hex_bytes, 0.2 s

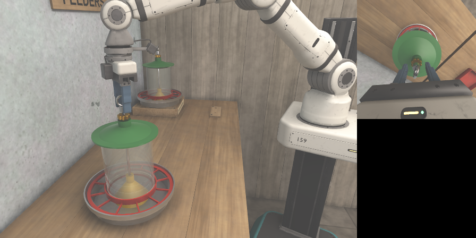R -151 214 638, -2 100 0, 52 1 -85, 47. Base. Camera 1296, 0 37 93, 100 1 0

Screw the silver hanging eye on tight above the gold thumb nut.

8008008007FA8032F3938800800800
